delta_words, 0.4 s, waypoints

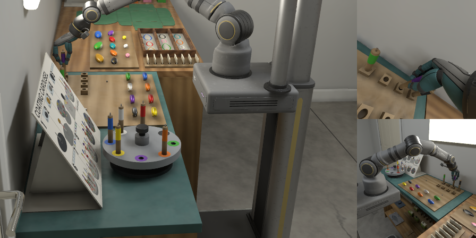R -393 688 1917, -1 100 0, -100 -1 5, 7, tips 13 29 105, 20 46 105, 5 49 106. Base. Camera 785, 2 43 90, 100 -5 0

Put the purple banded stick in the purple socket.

R right 103 up 41 near 106 ccw 20 close 7t501507498i499499500m500496499 B500500500
